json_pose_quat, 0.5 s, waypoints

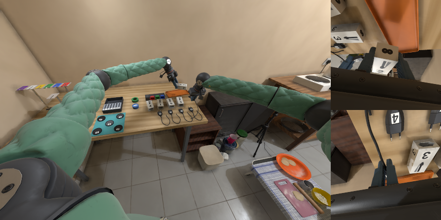R 892 115 58, 28 22 -94, -59 80 1, 5. L 988 281 100, 6 -48 -87, 99 13 0, 44. Camera 145 36 547, 71 30 -64, 39 -92 0
{"right": {"position": [0.892, 0.115, 0.058], "rotation": [0.168, -0.307, 0.935, 0.060], "gripper": 0.005}, "left": {"position": [0.988, 0.281, 0.100], "rotation": [0.190, 0.639, 0.727, -0.166], "gripper": 0.044}}

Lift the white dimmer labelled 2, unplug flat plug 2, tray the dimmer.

{"right": {"position": [0.895, 0.118, 0.023], "rotation": [0.150, -0.309, 0.938, 0.051], "gripper": 0.001}, "left": {"position": [0.992, 0.308, 0.071], "rotation": [0.219, 0.490, 0.834, -0.127], "gripper": 0.034}}
